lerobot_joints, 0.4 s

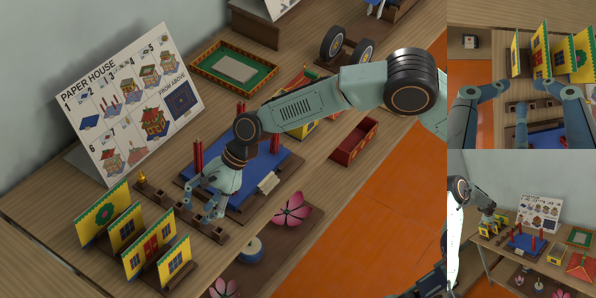R joints 23 36 83 43 33 27, 639 -195 181, 52 13 -85, 15 -99 -6, 42, tips 0 -29 147, 25 15 147, -25 15 147. Torso joints 251. Base. Camera 819 746 1394, -17 -67 -72, -97 24 0
{"j1.pos": 23.3, "j2.pos": 36.2, "j3.pos": 83.1, "j4.pos": 43.2, "j5.pos": 32.8, "j6.pos": 27.1, "grip.pos": 29, "thumb_x.pos": 0.0, "thumb_y.pos": -28.7, "thumb_z.pos": 146.7, "index_x.pos": 25.1, "index_y.pos": 14.5, "index_z.pos": 146.7, "middle_x.pos": -25.2, "middle_y.pos": 14.5, "middle_z.pos": 146.7, "t1.pos": 250.5, "forward.pos": 0.0, "left.pos": 0.0, "turn_left.pos": 0.0}

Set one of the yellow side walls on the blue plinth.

{"j1.pos": 22.8, "j2.pos": 50.3, "j3.pos": 58.5, "j4.pos": 45.8, "j5.pos": 52.7, "j6.pos": 10.5, "grip.pos": 30, "thumb_x.pos": 0.0, "thumb_y.pos": -28.5, "thumb_z.pos": 146.9, "index_x.pos": 25.3, "index_y.pos": 14.6, "index_z.pos": 146.8, "middle_x.pos": -25.4, "middle_y.pos": 14.7, "middle_z.pos": 146.8, "t1.pos": 250.5, "forward.pos": 0.0, "left.pos": 0.0, "turn_left.pos": 0.0}
